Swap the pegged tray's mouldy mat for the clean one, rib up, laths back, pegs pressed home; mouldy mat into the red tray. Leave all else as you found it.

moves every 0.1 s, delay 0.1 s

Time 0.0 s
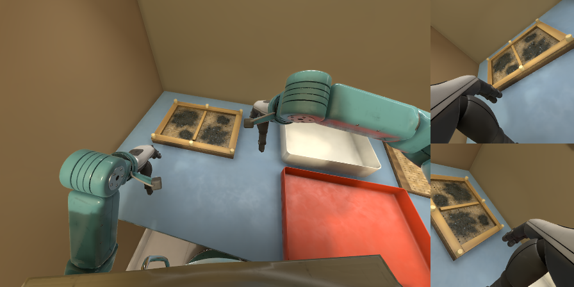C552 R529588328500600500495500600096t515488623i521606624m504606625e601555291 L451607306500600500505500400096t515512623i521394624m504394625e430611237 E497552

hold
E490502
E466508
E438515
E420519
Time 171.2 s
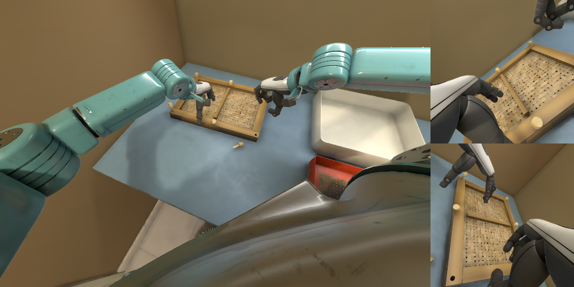C557 R539595344500600500450500587021t516522607i517572608m506544574e617534294 L489604353511599501467504406096t515512623i524394624m506394625e427553275 E474557

Li493500499m499556468
Li494500499m501545454
Lm502522461
hold
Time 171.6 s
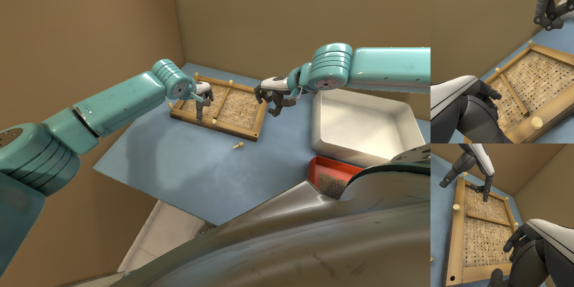C557 R539595344500600500450500587021t516522607i517572608m506544574e617534294 L489604353511599501467504406071t515512623i516398625m506454587e427553275 E474557

hold
Lm500500498
hold
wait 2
R499500500
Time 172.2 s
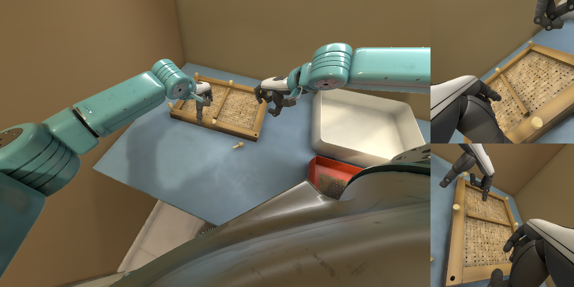C557 R539595344500600500450500587021t516522607i517572608m506544574e617534294 L489604353511599501467504406070t515512623i516398625m506456574e427553275 E474557

R497501500 L498500500 B500499499
R495500501500499500500 L495500500500499500500 B499499496
R494500502 L493500500 B499499494
R491500502500498500500 L490500499500498500500 B499499492
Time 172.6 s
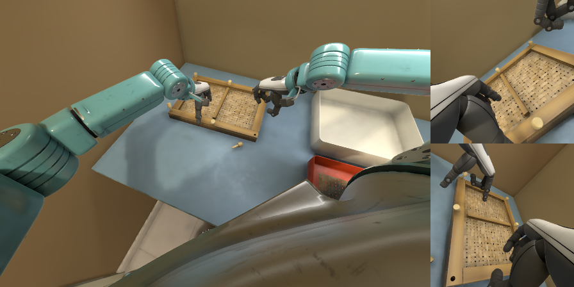C557 R537595345500600500449500586021t516522607i517572608m506544574e617537295 L487604353511599501468504406070t515512623i516398625m506456574e426553274 E474557

R488500503 L487500499500498500500e489497498 B499498491
R486500503500498500500 L486500498500498500500 B498497489
R485500503500497500500 L484500498500497500500 B498497487
R483500503500497500500 L482501497500497500500 B498497485
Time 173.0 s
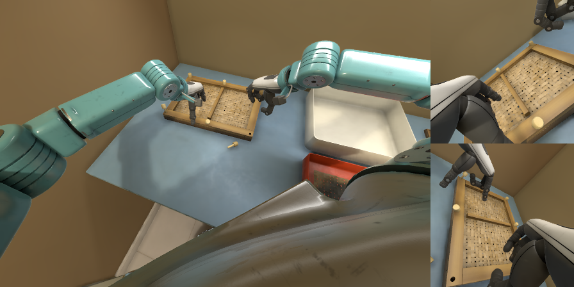C557 R530595346500600500446500584021t516522607i517572608m506544574e612548299 L480603352510599502472505404070t515512623i516398625m506456574e420553273 E474557

R480500504500497500500 L478501497500496500500 B497497483
R478500504500496500500e481522514 L477501497500496500500 B497497482
R477500503501496500500 L477499496500496500500 B497496481
R475500503501496500500 L475500496500496500500 B497496480
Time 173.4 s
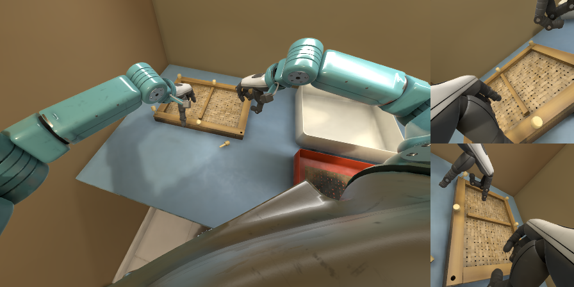C557 R521595348500600500441500581021t516522607i517572608m506544574e604558305 L470603350510599503477505403070t515512623i516398625m506456574e413553270 E474557

R473501503500495500500 L474500496499496500500 B497496479
R472500502500495500500 L473500495499495500500 B497495478
R472500502500495500500 L472500494500495500500e480497489 B497495477
R472500502500495500500 L471500493500495500500 B497495477
